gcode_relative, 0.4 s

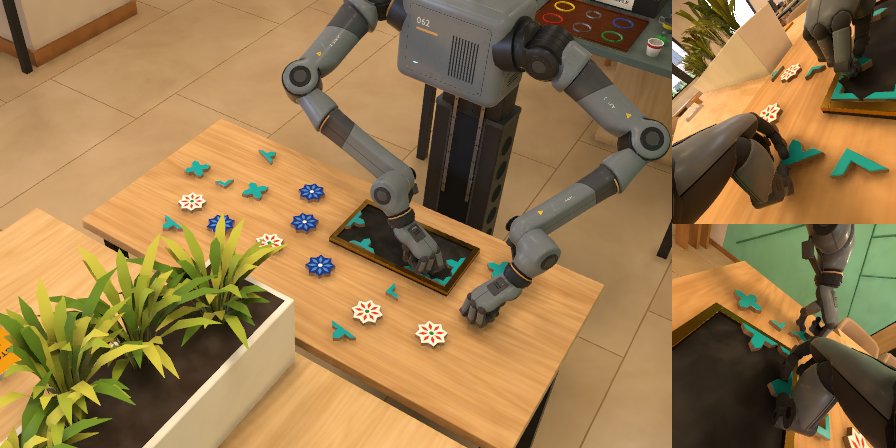R 412 155 22, 2 1 -100, 13 99 1, 9, tips 17 27 108, 25 62 110, 6 45 64, -14 43 57. L 451 341 7, 2 0 -100, -86 51 -1, 0, tips 17 -35 108, 25 -55 110, 6 -44 75, -13 -40 66. Base. Camera 1612 747 1364, -60 -43 -67, -60 80 3

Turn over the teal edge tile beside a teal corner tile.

T1 G91 G1 X14.8 Y-36.3 Z26.3 A-0.1 B-0.4 C-5.7 S7.3
T1 M100 (thumb) 1.0 4.3 0.0
T1 M100 (middle) 0.0 -0.8 8.9
T1 M100 (ring) 0.0 -2.0 8.1
T2 G91 G1 X-3.5 Y-2.8 Z18.6 A0.0 B0.0 C1.0 S0.0
T2 M100 (thumb) 1.4 -1.7 -1.5
T2 M100 (index) 0.7 1.9 -1.6
T2 M100 (middle) 0.0 -0.2 -2.5
T2 M100 (ring) 0.2 0.1 -2.6
